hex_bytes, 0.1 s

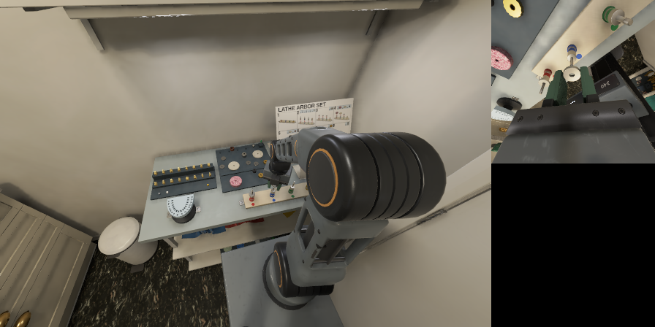R 118 549 379, 0 100 0, 94 0 -35, 26. Base. Camera 664, 0 75 67, 100 0 0

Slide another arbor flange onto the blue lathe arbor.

7FD7FA834800800800FFF800800800
